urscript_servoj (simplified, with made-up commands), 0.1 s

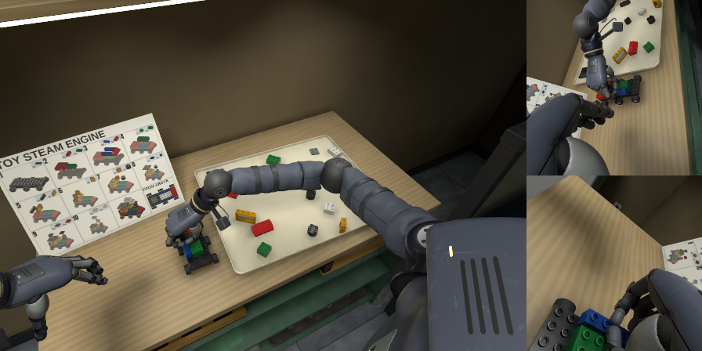R joints 68 42 -69 87 79 -54 -11, 623 -149 55, 6 4 -100, 64 76 6, 0, tips 17 38 107, 19 53 108, 7 44 67, -10 42 59, -22 40 54. L joints 87 23 -53 56 101 -100 -57, 614 131 254, 0 0 -100, 8 100 0, 96, tips 15 12 123, 21 -106 124, 4 -106 125, -13 -107 122, -28 -104 102. Torso joints 635. Base. Camera 216 192 818, 32 -63 -71, -89 -46 2
right: servoj([1.1814, 0.7396, -1.2036, 1.5192, 1.3853, -0.9474, -0.1900])
right: rq_move(255)
right: set_thumb([0.017, 0.038, 0.107])
right: set_index([0.019, 0.053, 0.108])
right: set_middle([0.007, 0.044, 0.067])
right: set_ring([-0.010, 0.042, 0.059])
right: set_little([-0.022, 0.040, 0.054])
left: servoj([1.5212, 0.4060, -0.9205, 0.9835, 1.7548, -1.7471, -0.9907])
left: rq_move(0)
left: set_thumb([0.015, 0.012, 0.123])
left: set_index([0.021, -0.106, 0.124])
left: set_middle([0.004, -0.106, 0.125])
left: set_ring([-0.013, -0.107, 0.122])
left: set_little([-0.028, -0.104, 0.102])
set_torso([0.635])
set_base([0.000, 0.000, 0.0000])

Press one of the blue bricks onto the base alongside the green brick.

right: servoj([1.1812, 0.7405, -1.2027, 1.5188, 1.3866, -0.9470, -0.1919])
right: set_thumb([0.018, 0.041, 0.105])
right: set_index([0.019, 0.051, 0.107])
right: set_middle([0.007, 0.044, 0.068])
right: set_little([-0.021, 0.041, 0.054])
set_base([0.000, 0.000, -0.0004])
